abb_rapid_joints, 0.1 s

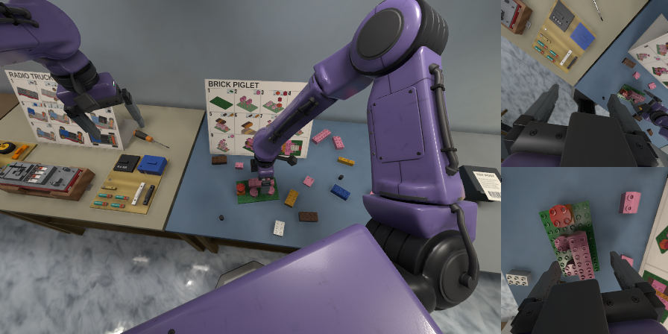R joints 128 18 17 116 -54 -31 -10, 425 -204 58, 1 0 -100, 96 -29 0, 94. L joints 148 -3 14 79 18 -82 38, 560 146 340, 0 0 -100, 0 -100 0, 94. Torso joints 772. Base. Camera 115 -26 695, 50 -21 -84, -38 -92 0
T_ROB_R: MoveAbsJ [128.0,17.7,16.5,115.9,-53.7,-31.4,-9.9], vmax, fine, tool0;
T_ROB_R: g_MoveTo 93.8;
T_ROB_L: MoveAbsJ [148.2,-2.7,13.6,79.1,18.4,-82.2,38.4], vmax, fine, tool0;
T_ROB_L: g_MoveTo 94.0;
Set_torso [772.4];
Set_base [0.0,0.0,0.0];

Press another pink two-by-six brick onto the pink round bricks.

T_ROB_R: MoveAbsJ [134.0,26.5,11.1,116.1,-49.2,-36.1,-13.0], vmax, fine, tool0;
T_ROB_R: g_MoveTo 94.0;
T_ROB_L: MoveAbsJ [148.2,-2.8,13.6,79.0,18.4,-82.3,38.5], vmax, fine, tool0;
